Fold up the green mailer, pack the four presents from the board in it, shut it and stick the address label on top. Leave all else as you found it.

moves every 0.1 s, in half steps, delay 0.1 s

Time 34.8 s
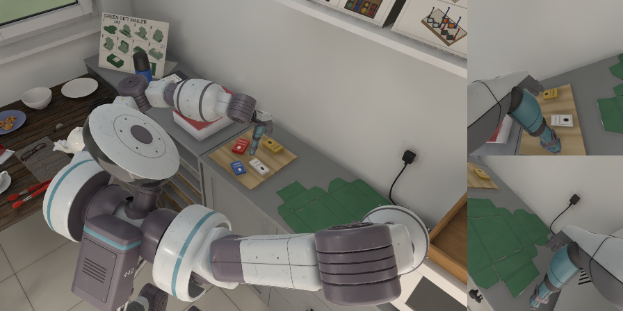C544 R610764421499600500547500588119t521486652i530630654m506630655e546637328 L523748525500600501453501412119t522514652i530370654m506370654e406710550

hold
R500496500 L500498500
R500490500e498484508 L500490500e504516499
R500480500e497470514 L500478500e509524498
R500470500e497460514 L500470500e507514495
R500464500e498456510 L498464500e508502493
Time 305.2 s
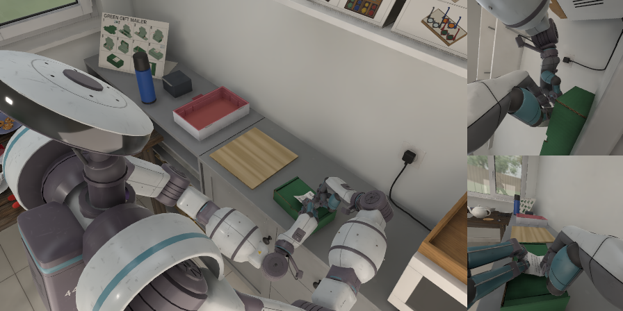C544 R572775474452585521483467593000t530554600i526560654m509554593e547743346 L561770460520524595445583491000t522452652i530435655m506433654e443746468

R499534502i499499500 Lt500501500i500499500m500499500
L503494503
Ri499500500 L503494503t500501500i500499500m500498500
Ri500499500 L506494502t499501499i500498500
L506494502t499503499i500496500m500497500
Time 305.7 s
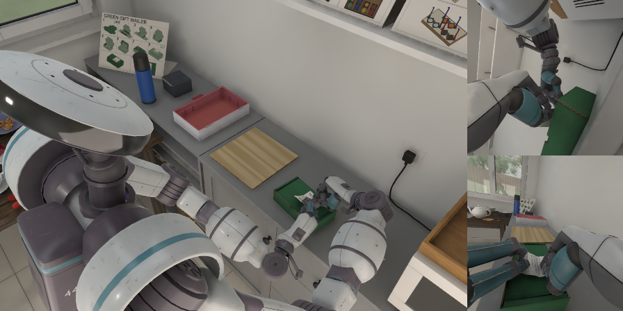C544 R572775474452585522483467593000t530555600i526560654m509554593e547743346 L561770460520524595445583491001t523454653i530434655m506432654e443746468

Lt499507499i500491500m500493500
L502496501t498509500i500490500m500493500
L498496499t498508500
L495498496t498505500
L494500492m500499500
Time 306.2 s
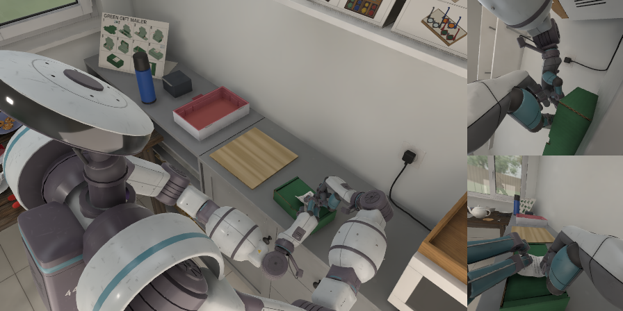C544 R572775474452585521483467593000t530555600i526560654m509554593e547743346 L561768460520524595445583491021t522465653i530423655m506424654e442746469

L491500489e485514490
Ri499500500 L488498487t497500500e476520485
L486498486t498498500e476518485
L486496491t500496500
L484498491t501495500
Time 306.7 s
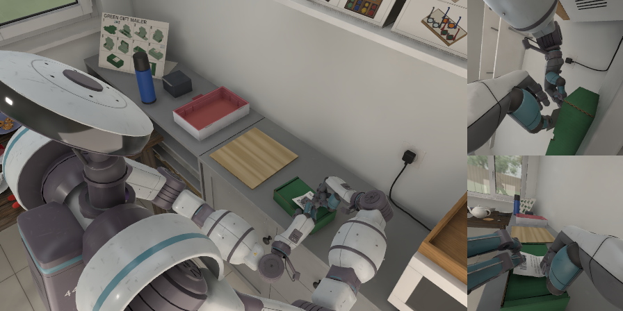C544 R572775474452585521483467593000t530555600i526561654m509554593e547743346 L557768457521524595445583491023t520466653i530422655m506423654e438749466

Ri499498499 L479498488t501497500
L479496485e478514492
L488496490e482514490
hold
Ri499499500
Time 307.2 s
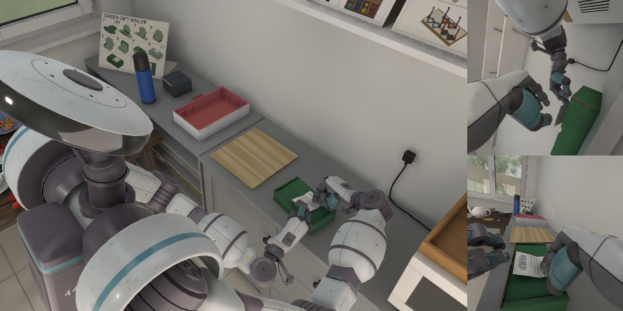C544 R572775474452585522483467593000t530555600i526560654m509554593e547743346 L552766454520525595445583490019t521462653i530422655m506423654e433752465

hold
Ri500498499
hold
Ri499499500 L505504504
Ri499498499 L507506504
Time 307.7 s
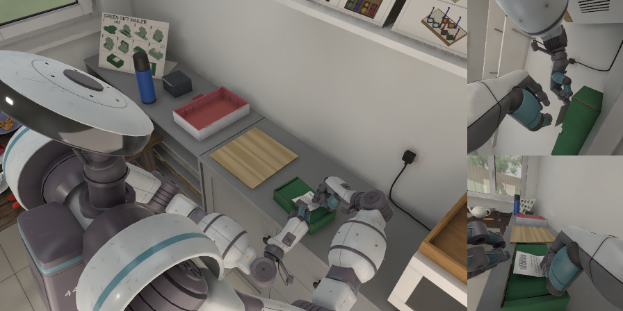C544 R572775474452585521483467593000t529554600i526560653m509554593e547743346 L552766454520524595445583491019t521462653i530422655m506423654e433752465

Ri499499500 L507506504
Ri500498499
hold
hold
Ri499499500 L495498512484504497500t500503500i499497500m500497500
L486492520471506494500t500506500i499494500m500493500
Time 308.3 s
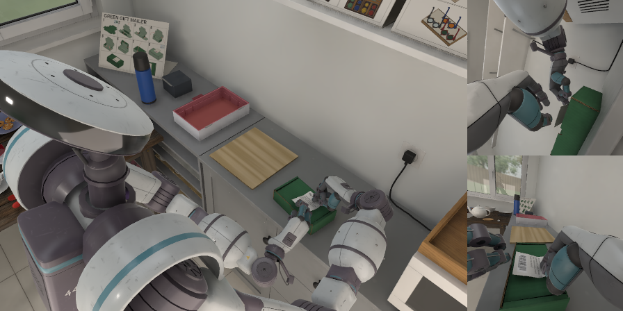C544 R572775475452585522483467593000t530555600i526560654m509554593e547743346 L552766454521525594445583490019t521462653i530422655m506423654e434752465

L479488524465506492500t500509500i500491500m500490500
Ri500497499 L481490523465508492500t500511500i500490500m500489500
L482490524465508492500t500511500i500489500m500489500e457490529
L482490524465508492500t500510500i500490500m500491500
L482490524467506493500i500494500
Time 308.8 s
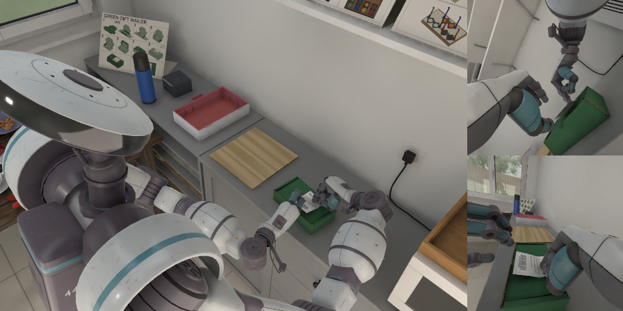C544 R572775474452585521483467593000t530555600i526560654m509554593e547743346 L547764459530551580450580468047t521475653i530408655m506408654e422751470

L482492524467506493500
L485492527468508494500m500499500
L488494527470508496500e459482531
L493496530470508498500e463478534
L497496534469510500500e465474536
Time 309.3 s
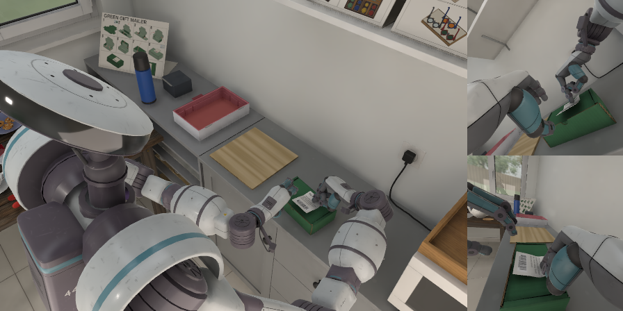C544 R572775474452585521483467593000t530555600i526560654m509554593e547743346 L542762464538570560451570449056t521480653i530404655m506404654e410748477

L502500541468512507500e467468540
L510502547467514511500e474460546
L517506551470516514500e483456548
L523508551473518517500e490454549
L524508552472518518500e497450547
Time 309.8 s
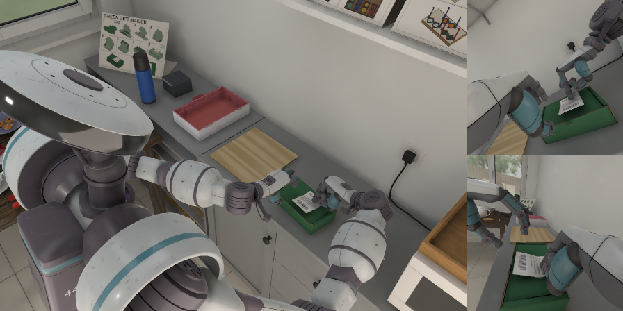C544 R572775474452585521483467593000t530555600i526560654m509554593e547743346 L544763474537587533439550439056t521480653i530404655m506404654e403739488

Ri500497499 L526508553472518518500e501448545
L526510550475516518500e505452541
L525514547475514518500e514458536
L531524544475510521500e531462529
L536532541477508525500
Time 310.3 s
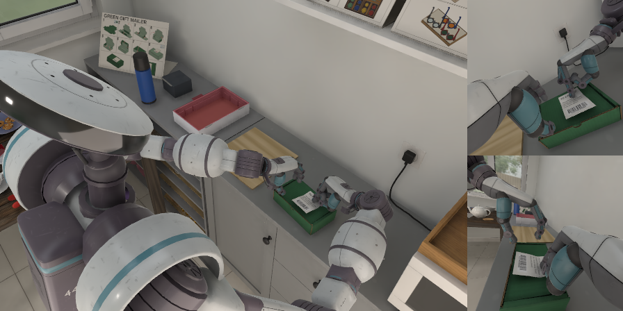C544 R572775474452585521483467593000t530555600i526560654m509554593e547743346 L549766485524597507424524440056t521480653i530404655m506404654e405726499

L530534530482506521500
L519536518490502512500
L508536509495500506500
R500532500 L505532504
R503520505 L505520504
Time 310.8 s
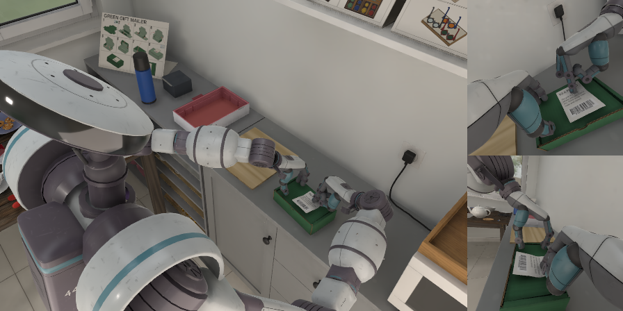C544 R572775474452585521483467593000t530554600i526560654m509554593e547743346 L554774489511599495420506441056t521481653i530404655m506404654e413723502

R511508512 L503520503500500500500
R522504511 Lm500499501
R530504507
R521504502 Lt501498500
Ri500499499 Lm500497502
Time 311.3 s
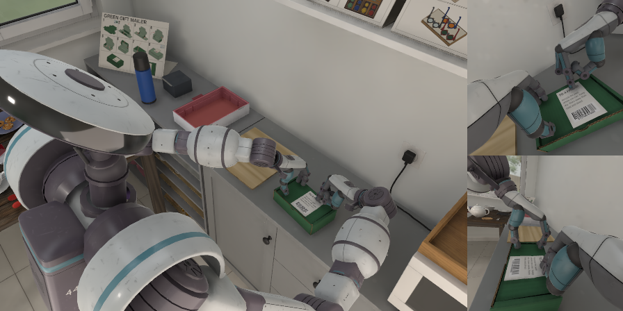C544 R576775476453586520483469593000t530554600i526559653m509554593e548741349 L554774489511599495420506441057t521483653i530404655m506406654e414723502

Lt501496501m500496502
Ri500499500
Ri500501500 Lt501496500m500495502
Lt501496500
R503508503i500499500
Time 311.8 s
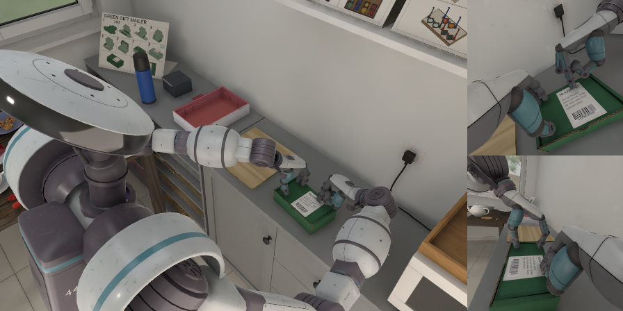C544 R576775476453586520483469593000t530555600i526559653m509554593e549740349 L554774489511599496420506441057t521482654i530404655m506406654e414723502

R503510503i499503501 Lt501495500m500494502
hold
Ri500501501
Ri500502501 Lt501495499m500494501
Ri500501500 Lm501493501
R503510497i500499500 Lt501495499
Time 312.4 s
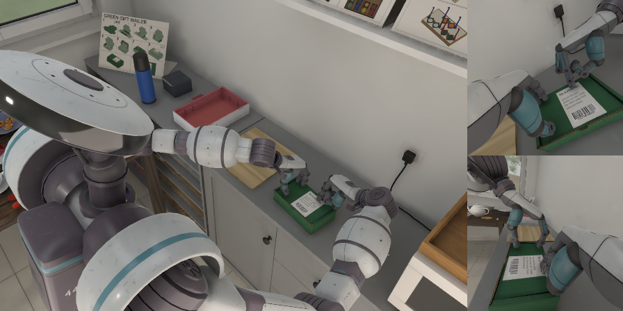C544 R577775476453586520483469593000t530555600i526560654m509554593e549740349 L554774489511599496420506441056t521481654i530404655m506405654e414723501

R507510482 Lt501494500
R502512470i499501500 Lm500493502
R484512466i500498499
R468512470e490520453
R461514472i501491497
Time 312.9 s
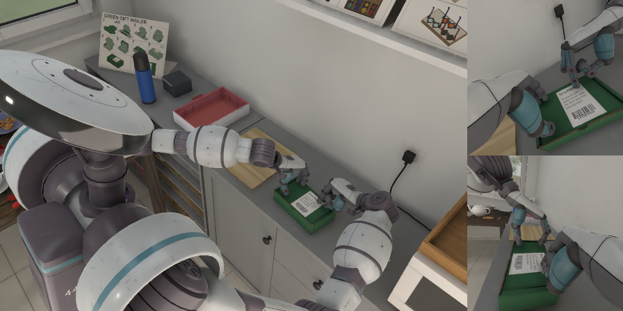C544 R576775471453586520483469593000t530555600i525564655m509554593e548742344 L554774489511599496420506441056t521481653i530404655m506404654e413723501

R459514474i501494498
R458514472 Lm500494503
R461514478i500499500
R463514495
R467514514i500499499
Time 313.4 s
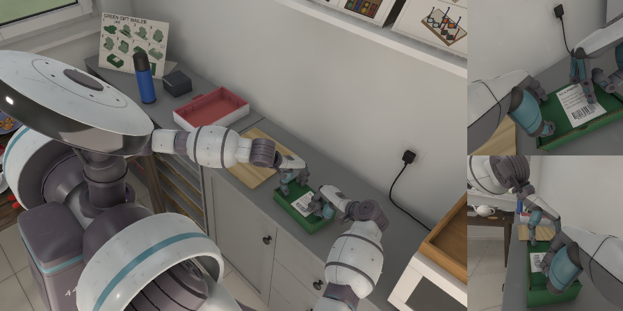C544 R565775463453586521483469593000t530555600i526559653m509554593e544747332 L554774489511599496420506441055t521480653i530404655m506404654e414723501

R480512530i500498499 Lm500493502
R496512536i500498499
R517510535i500501500
R537510534i499502501 Lm500493502
R545508533
